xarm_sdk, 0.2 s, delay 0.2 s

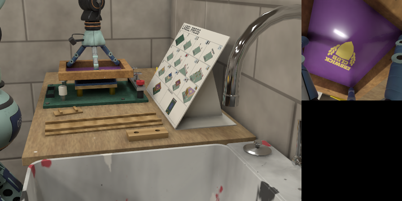R 333 156 94, 0 -2 -100, -1 100 -2, 142, tips 0 -101 132, 94 53 131, -94 53 132. Base. Camera 266 -1184 391, 20 93 -30, 98 -21 1
arm.set_servo_cartesian([332.9, 156.4, 93.9, -178.9, -0.1, -179.5])
arm.set_gripper_position(850)
arm.move_thumb(0.0, -101.2, 132.0)
arm.move_index(94.2, 53.1, 131.5)
arm.move_middle(-94.0, 52.9, 131.7)
base.move(0.0, 0.0, 0.0)

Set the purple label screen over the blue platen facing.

arm.set_servo_cartesian([332.0, 156.0, 84.7, -178.6, 0.1, -179.6])
arm.move_thumb(0.0, -129.7, 103.0)
arm.move_index(99.2, 68.0, 112.5)
arm.move_middle(-99.0, 68.9, 112.7)
